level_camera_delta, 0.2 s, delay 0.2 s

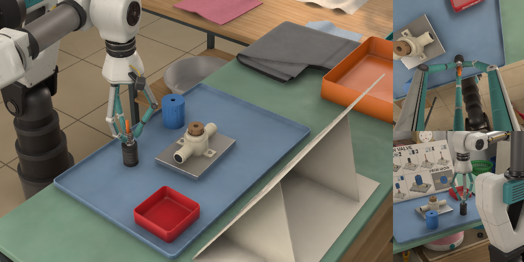R -154 754 1015, 0 100 0, -100 0 -1, 18, tips 0 -14 199, 15 8 200, -12 8 200. Camera 843, 0 59 80, 100 1 0

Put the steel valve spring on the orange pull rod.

R500488500500500500514t500491500i508504499m491505499
